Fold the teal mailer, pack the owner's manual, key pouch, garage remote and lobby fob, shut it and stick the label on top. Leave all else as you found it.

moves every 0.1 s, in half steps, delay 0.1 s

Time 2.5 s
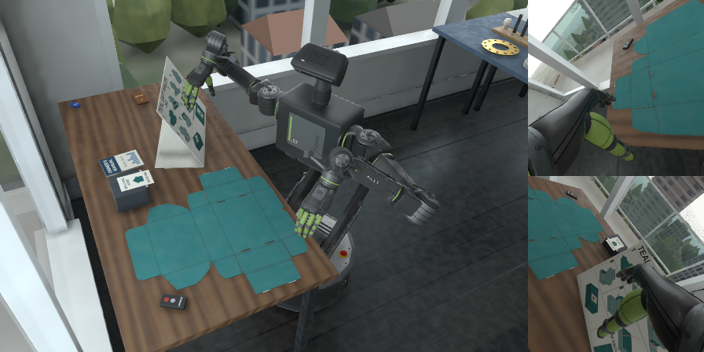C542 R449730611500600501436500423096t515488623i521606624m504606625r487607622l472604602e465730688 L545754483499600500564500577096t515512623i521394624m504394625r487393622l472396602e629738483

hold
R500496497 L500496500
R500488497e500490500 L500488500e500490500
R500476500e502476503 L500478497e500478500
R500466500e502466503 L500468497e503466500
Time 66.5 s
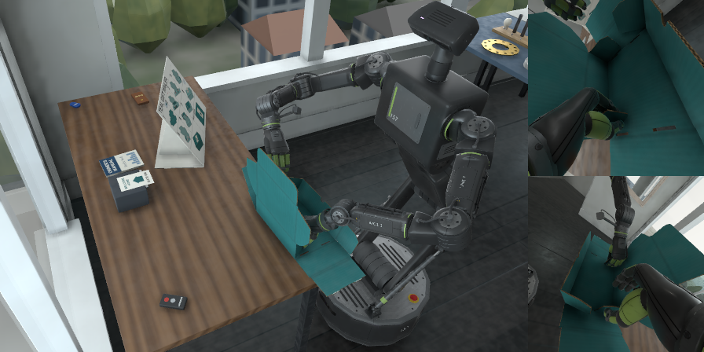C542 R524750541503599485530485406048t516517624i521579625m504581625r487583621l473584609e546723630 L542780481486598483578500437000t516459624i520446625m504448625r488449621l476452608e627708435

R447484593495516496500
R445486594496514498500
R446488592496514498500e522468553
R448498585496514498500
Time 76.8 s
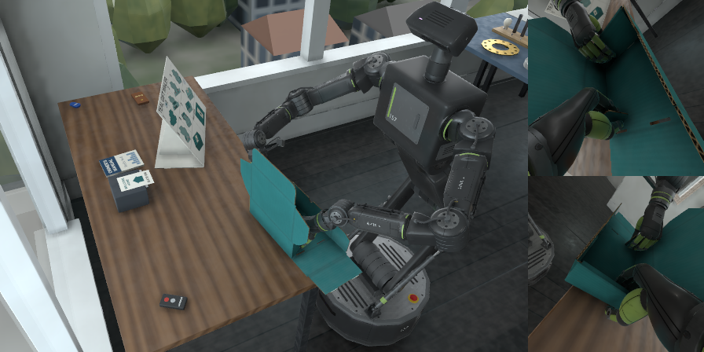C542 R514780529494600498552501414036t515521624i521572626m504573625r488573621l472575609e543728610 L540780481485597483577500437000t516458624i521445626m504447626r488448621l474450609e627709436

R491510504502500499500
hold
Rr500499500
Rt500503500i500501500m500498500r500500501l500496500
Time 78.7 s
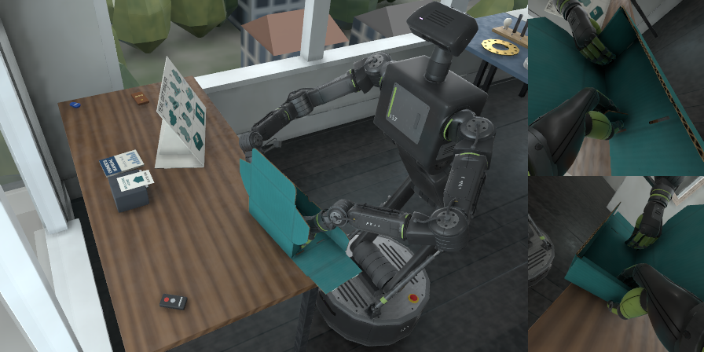C542 R513781529495600497552500415027t515534624i521576625m504576625r487576622l473572609e543728608 L541780481486597483578500437000t515459624i521446625m503447626r488448621l474448609e626709436

Rt503527488i499484497m500490498r500496499l500498500
Rr500495499
hold
Rm500491498
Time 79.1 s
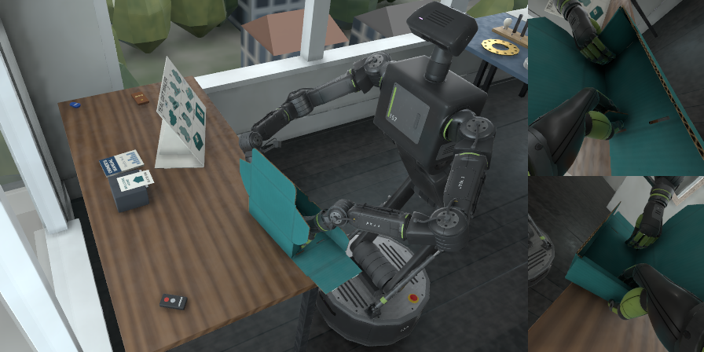C542 R513782529495600497552500415022t515537623i521573625m504574625r487575621l473572609e543728608 L540780481486597483578500437000t515459624i521446625m504447626r488448621l474448609e626709436

hold
hold
hold
R500500500t502513495i500493499m500496499r500498500l500499500
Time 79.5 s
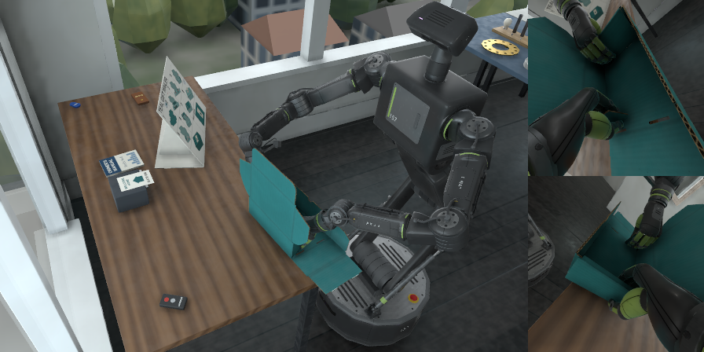C542 R513782529495600497552500415021t515537623i521572625m504574625r487574621l473572609e543728608 L540780481486597483578500437000t515459624i521446625m504447626r488448621l474448609e626709436

Rt500499500i500501500m500501500r500501500l500501500
hold
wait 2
Rt501500500i500499500
Rt502511496i500492499m500497500r500499500
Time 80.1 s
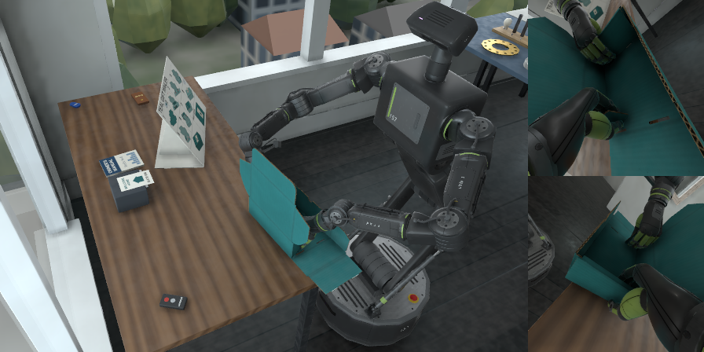C542 R513782529495600498552500415024t515536623i521573625m504575625r487575621l473572609e543728608 L540780481486597483578500437000t515459624i521446625m504447626r488448621l474448609e626709436

Rt503522491i500486498m500494499r500497500 Lr501503499l499500500
Rt503525489i500485497m500492499
Rr500496500
Rt503524489i499485496m500492498l500499500
Rr501496499
Rr501496499
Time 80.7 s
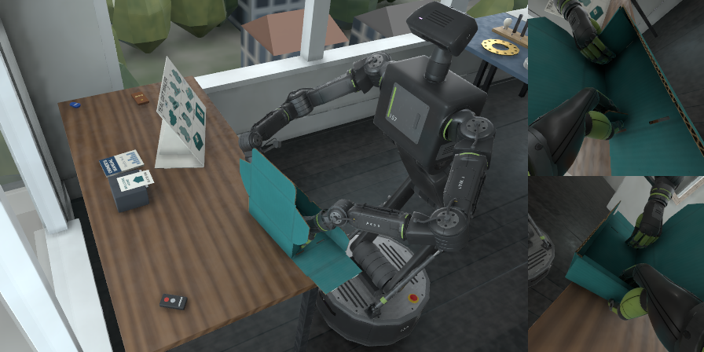C542 R513782529495600498552500415020t515538623i521571625m504573625r487573621l473572609e543728608 L540780481486597483578500437000t515459624i521446625m504447626r488448621l474448609e626709436

L503506498
hold
Rt502520492i500489498m501495499l500499500
Rt501508497i500496499m500498499r500499500
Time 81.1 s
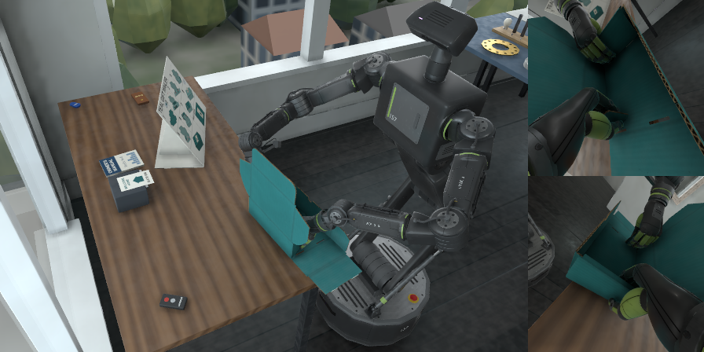C542 R512782529495600498552500415017t515538622i520570624m504571624r488572621l473572609e543728608 L540780481486597483578500437000t515459624i521446625m504447626r488448621l474449609e626709436

Rt500499500i500501500m500501500r500501500l500501500
Rl500501500
Rl500501500
Rl500499500
Rr500499500
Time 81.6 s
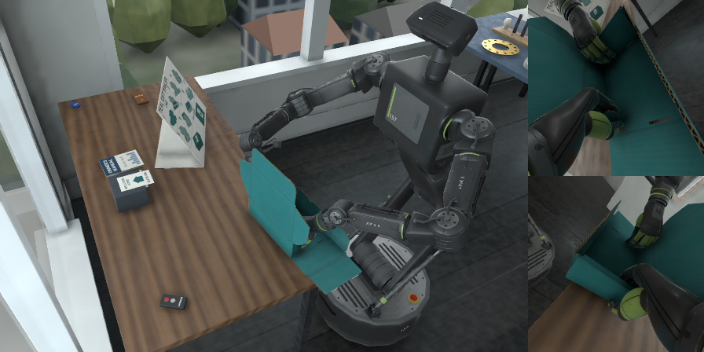C542 R513782529495600498552501414021t515536623i520571625m504572624r488572621l473571609e543728608 L540780481486597483578500437000t515459624i521446625m504447626r488448621l474449609e626709436

Rt500502499r500496500
Ri500499500r500495500
Rt500503499
R503498500r500496500
Rt500504499m500497500r500495499
Rm500494500
Rt501505499m500495500r500495499
Rm500496500r500494499 Li499512495l500499500
Rt500495502i501497501m500502501r500499500l500495500
Rt500494502r500501500
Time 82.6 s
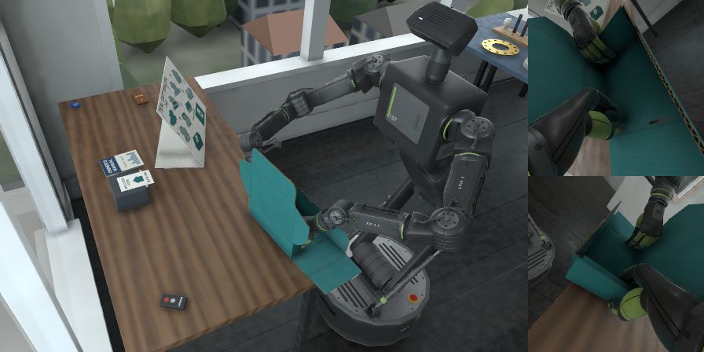C542 R513782529495600498552501415020t515535623i520570625m504570625r487570621l473571609e543728608 L540780481486597483578500437000t515459624i521446625m504447626r488448621l474448609e626709436

Rt500494501l500495500
Rt501502499m500498499r500499500l499500500
Rt502516495i499493498m500494498l500499500
Rt503527490i499487496m501492498r500497499
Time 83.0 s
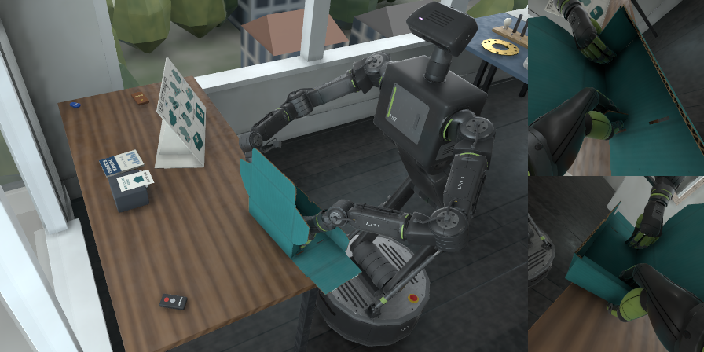C542 R513782529495600498552501415025t515530624i521569626m504571625r487571621l473567609e543728608 L540780481486597483578500437000t515459624i521446625m504447626r488448621l474448609e626709436

Rt503527488i499485495m501492497r501496499l500498500
Rt503525489m500492497r501495499
Ri500486496m500492498l500497500
hold
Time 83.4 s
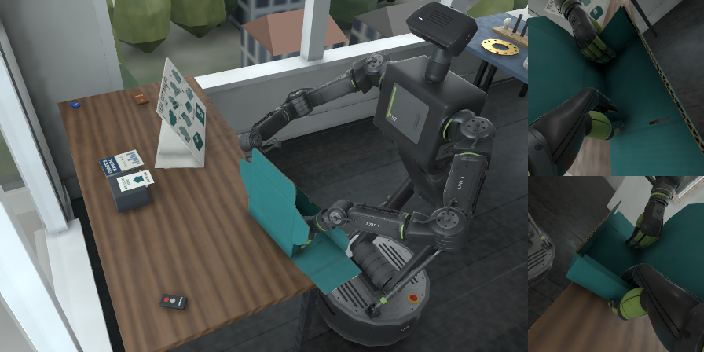C542 R513782529495600498552501415013t516538622i521566625m504568624r488568621l473567609e543728608 L540780481486597483578500437000t515459624i521446625m504447626r488448621l474448608e626709436

Rr500497499l500497500
Rt502522490i499488496
Rt502523490m500494498r500497500l500497499
Rr500498500l500497499
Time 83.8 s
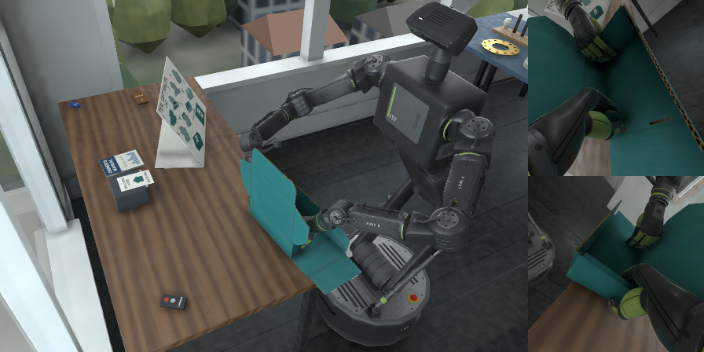C542 R513782530495600498552501415010t516540622i521563624m504565624r488566621l473565609e543728608 L540780481486597483578500437000t515459624i521446625m504447626r488448621l474448608e626709436

Rt501516494i500492498m500497499r500499500l500498500
Rt500502499i500499500m500501500r500501500l500500501 Lr500503498l498499501
Rt500497500i500503500m500502500r500502500l500502500
Ri500502500
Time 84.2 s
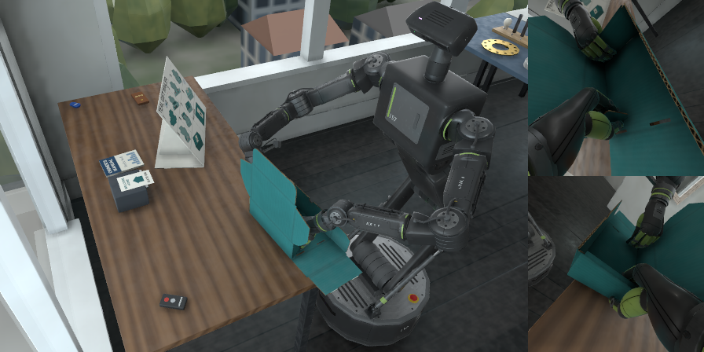C542 R513782530495600498552501415006t516542622i521561624m504564624r488565621l473565609e543728608 L540780480486597482578500437000t515459624i521446625m504447625r488449621l475448609e627709436

Rt500499500r500498500l500501500 Lr500502499l499501500
Ri500499500m500498500r500497500
Ri500497500
hold
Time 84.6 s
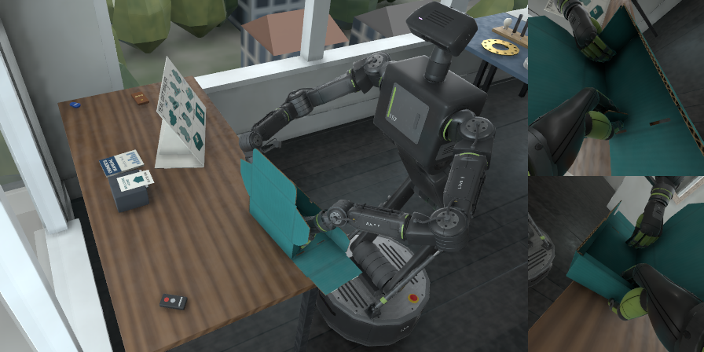C542 R513782529495600498552501414011t516538622i521563624m504565624r488565621l473566609e543728608 L540780480486597482578500437000t515459624i521446625m503447625r488449621l474448609e627709436

Rt499494502i500500502m500498502r500497501l500494500
Ri500500502
Ri500498501m500497501r500496500l500494500
Ri500494500m500495500r500501500l500499500
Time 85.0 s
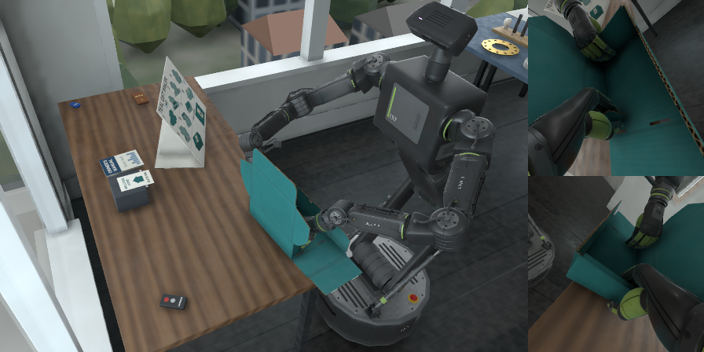C542 R513782529495600498552500414013t515534624i521562626m504562625r488562622l473562610e543728608 L540780480486597482578500437000t515459624i521446625m503447625r488449621l474448609e627709436

Rt500499500i500493500m500495500
Ri500494500m500499500
Rt501507498i500496498m500498498r500499500l500498499
Rt502519494i499490495m500495497r500497499
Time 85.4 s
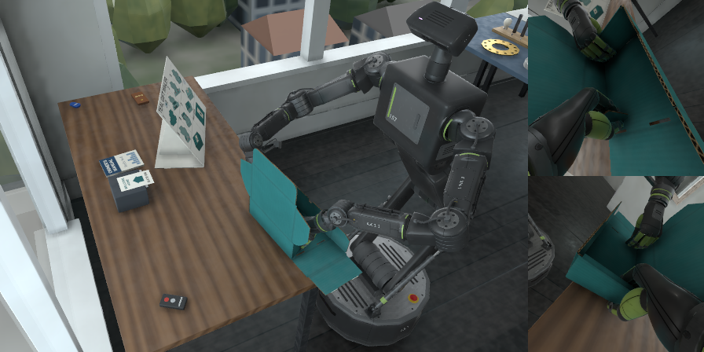C542 R513782529495600498552500415012t515532624i521557627m504559626r488563622l473561610e543728608 L540780480486597482578500437000t515459624i521446625m503447625r488449621l474448609e627709436

Rt503528489i499485493m501492497r500496499l500498499
Rt503526489i499484493m501492497r500496499
Ri499483493m501491497
Rm500491496r500497499
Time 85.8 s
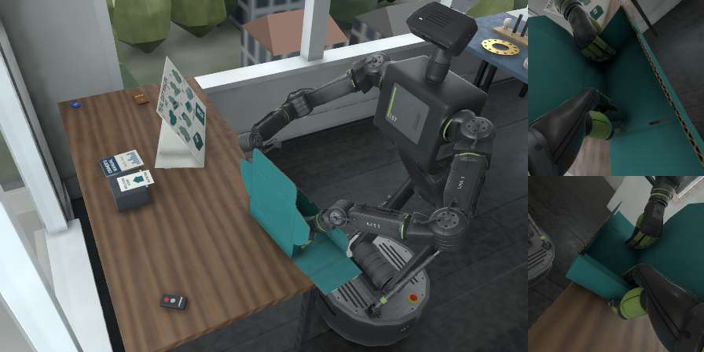C542 R513782529495600498552501415004t515538623i522556625m505558625r488560621l473560609e543728608 L540780480486597483578500437000t515459624i521446625m503447625r488449621l474448609e627709436

hold
hold
R500496503490502510500t503523489i497484493
R498494504479502518500t502520491i497486494m500492496
R499494506475502523500t502518493i498487495m500493497r500498499
